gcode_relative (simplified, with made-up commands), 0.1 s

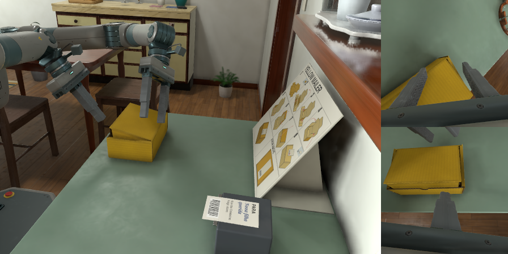R 573 -82 112, 55 9 -83, -11 -98 -17, 0. L 737 -70 125, 3 -57 -82, -37 -77 52, 80. Base. Camera 974 -924 541, -13 88 -45, 99 16 4

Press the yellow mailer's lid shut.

T1 G91 G1 X3.4 Y-9.1 Z1.9 A2.9 B-1.6 C-2.1 S0.1
T2 G91 G1 X-18.9 Y-0.9 Z-2.3 A2.6 B1.1 C1.8 S79.7
